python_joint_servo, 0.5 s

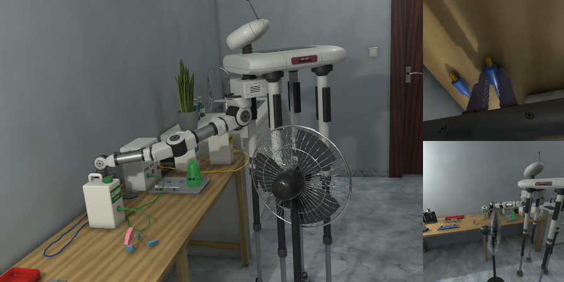R joints -16 75 76 35 -62 -78 110, 970 6 19, 16 10 -98, -77 63 -6, 14. Torso joints 668. Base. Camera 946 1981 786, -26 -93 -25, -95 29 -9
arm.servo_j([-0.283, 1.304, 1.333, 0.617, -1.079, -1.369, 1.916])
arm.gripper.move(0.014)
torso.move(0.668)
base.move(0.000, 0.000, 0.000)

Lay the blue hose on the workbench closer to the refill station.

arm.servo_j([-0.573, 1.263, 1.399, 1.214, -1.067, -1.581, 1.728])
arm.gripper.move(0.000)
torso.move(0.669)
